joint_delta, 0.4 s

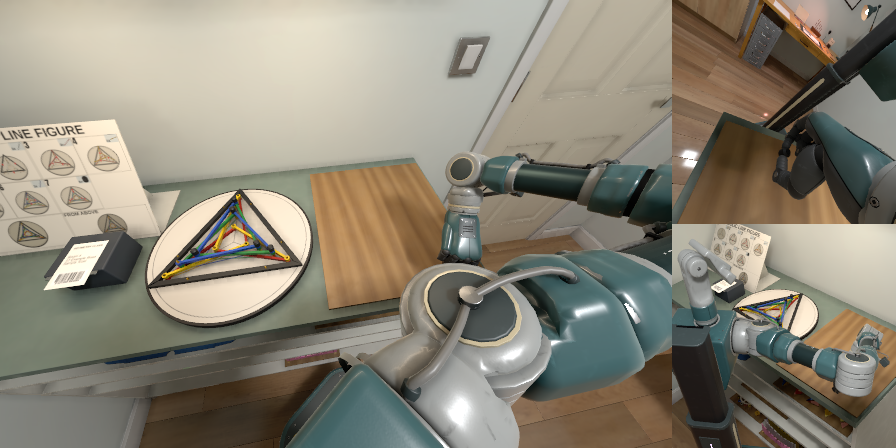R joints 72 126 -96 119 115 -97 -141, 90 -436 41, -3 4 -100, -64 77 5, 3, tips 18 33 106, 19 58 109, 7 45 63, -10 42 56, -22 42 51. Torso joints 624. Base. Head -45 51. Camera 103 -59 519, 45 -44 -78, -71 -71 0

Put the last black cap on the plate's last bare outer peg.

R504397553566551540671497t500501498i501495497m500500500r499501500l500500500 B500500500 E501500
